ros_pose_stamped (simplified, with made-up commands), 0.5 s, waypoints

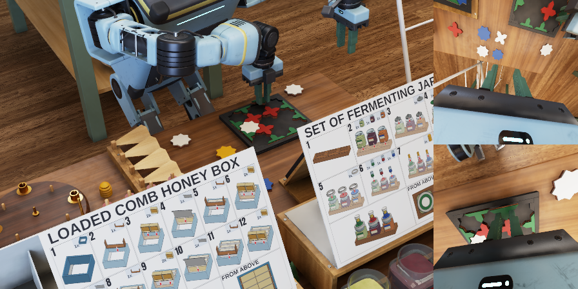R 378 56 38, 0 -1 -100, 14 99 -1, 16. L 563 193 240, 1 1 -100, -99 13 0, 34. Base. Camera 1609 -983 1132, -65 45 -62, 61 79 -6
right_pose: {position: {x: 0.3777, y: 0.0560, z: 0.0385}, orientation: {x: 0.071, y: 0.997, z: -0.004, w: 0.001}}
right_gripper: {position: 0.0163}
left_pose: {position: {x: 0.5631, y: 0.1933, z: 0.2404}, orientation: {x: -0.658, y: 0.753, z: 0.003, w: 0.006}}
left_gripper: {position: 0.0339}
base: {forward: 0.0000, left: 0.0000, turn_left: 0.000}

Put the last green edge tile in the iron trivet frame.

right_pose: {position: {x: 0.3778, y: 0.0563, z: 0.0264}, orientation: {x: 0.071, y: 0.997, z: -0.004, w: 0.001}}
right_gripper: {position: 0.0132}
left_pose: {position: {x: 0.5633, y: 0.1932, z: 0.2403}, orientation: {x: -0.658, y: 0.753, z: 0.003, w: 0.006}}
